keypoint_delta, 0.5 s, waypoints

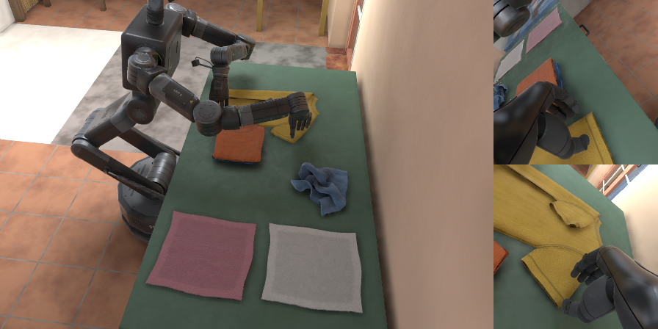R 205 1036 1305, 0 100 0, 29 0 96, 36, tips 15 21 124, 21 72 125, 4 72 125, -12 73 122, -28 75 109. L -104 1035 1418, 0 100 0, 7 0 100, 37, tips 15 -21 124, 21 -72 125, 4 -73 125, -13 -73 122, -28 -75 109. Base. Camera 1878, 1 68 73, 100 -2 0

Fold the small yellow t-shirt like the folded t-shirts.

R503527502501500507498499498t500500500i500500500m500500500r500500500l500500500 L498527501503500505501501496t500500501i500500500m500500500r500501500l500500500 B500500500
